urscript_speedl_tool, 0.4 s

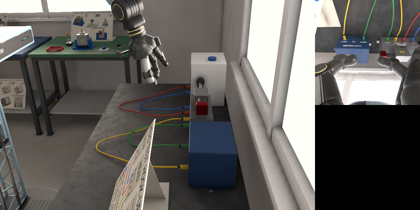R -21 422 1088, 32 95 -3, 12 -1 99, 47, tips 0 -36 158, 30 119 162, 0 34 160, -30 125 156. Camera 749, -2 43 90, 100 4 0

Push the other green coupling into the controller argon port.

speedl(in_tool([-0.001, 0.002, -0.009, 0.00, 0.00, 0.00]), a=5)
rq_move(175)
set_thumb([0.000, 0.000, 0.000])
set_index([0.000, 0.000, 0.000])
set_middle([0.000, 0.000, 0.000])
set_ring([0.000, 0.000, 0.000])
